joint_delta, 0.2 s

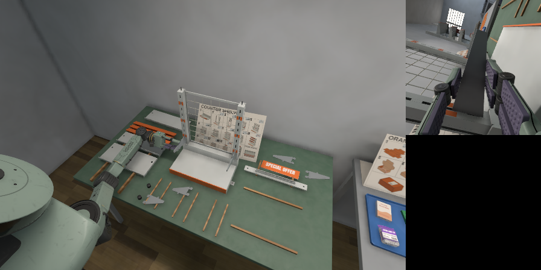R joints -49 60 61 59 40 90 156, 822 9 891, 1 -100 0, -31 -1 -95, 35. Torso joints 618. Base. Camera 140 -499 1796, 64 31 -70, 41 -91 -2

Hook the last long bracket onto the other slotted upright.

R497498501506500499498511
